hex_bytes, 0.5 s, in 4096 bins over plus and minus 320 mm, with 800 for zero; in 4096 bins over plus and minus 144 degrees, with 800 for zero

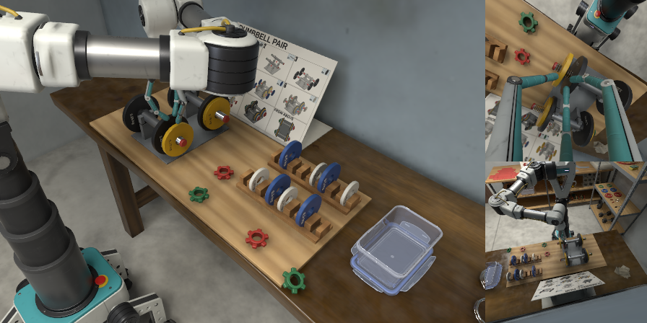R -200 628 905, 0 100 0, -71 0 71, 24, tips 0 -25 199, 11 9 199, -13 8 198. Base. Camera 797, 0 66 75, 100 0 0

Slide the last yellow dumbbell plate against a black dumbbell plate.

8018558C77FE8008019688007B28018618318007A1835803800800800
